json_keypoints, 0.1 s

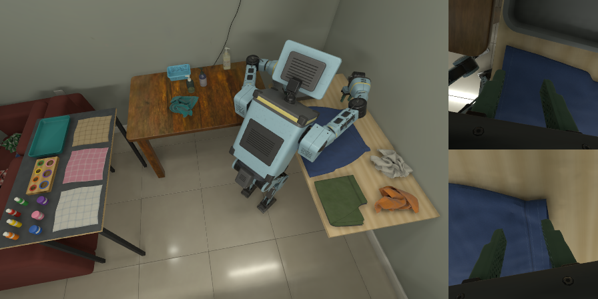R 678 -181 923, 0 0 -100, 80 -60 0, 44. L 429 150 919, 0 0 -100, 80 -60 0, 44. Base. Camera -828 -426 2207, 38 40 -83, 68 -73 -4
{"right": {"points": [677.6, -181.2, 1043.2, 652.4, -162.0, 923.1, 703.6, -200.5, 923.3]}, "left": {"points": [428.3, 149.4, 1038.7, 454.5, 130.8, 918.7, 403.2, 169.1, 918.7]}, "base": [0.0, 0.0, 0.000]}

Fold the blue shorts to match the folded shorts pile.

{"right": {"points": [676.4, -183.6, 1014.6, 651.2, -164.1, 894.5, 702.2, -203.0, 894.7]}, "left": {"points": [428.5, 147.9, 1011.0, 454.6, 129.2, 891.1, 403.5, 167.7, 891.0]}, "base": [-0.2, 0.0, 0.000]}
